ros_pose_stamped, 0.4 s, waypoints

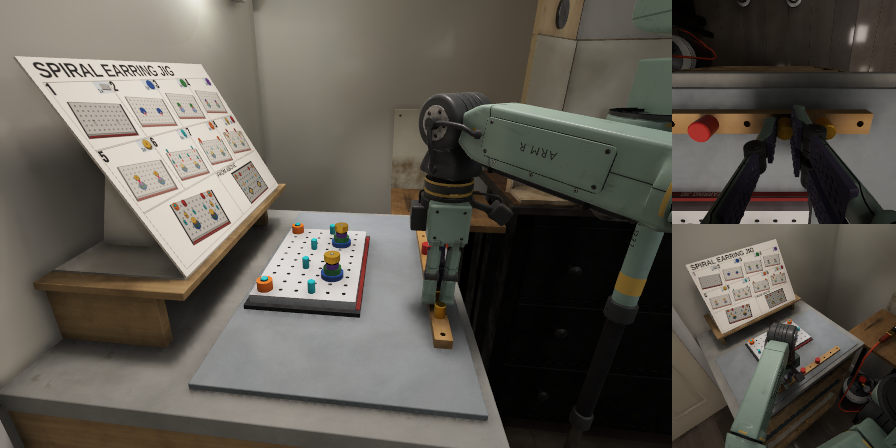R 522 96 43, 0 0 -100, 0 100 0, 13. Base. Camera 601 588 345, 14 -91 -38, -99 -14 -1
pose: {position: {x: 0.5223, y: 0.0957, z: 0.0426}, orientation: {x: -0.002, y: 1.000, z: 0.000, w: 0.000}}
gripper: {position: 0.0133}
base: {forward: 0.0000, left: 0.0000, turn_left: 0.000}

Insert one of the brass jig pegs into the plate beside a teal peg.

pose: {position: {x: 0.5323, y: 0.0871, z: 0.0786}, orientation: {x: -0.002, y: 1.000, z: 0.000, w: 0.000}}
gripper: {position: 0.0002}
base: {forward: -0.0001, left: 0.0002, turn_left: 0.000}
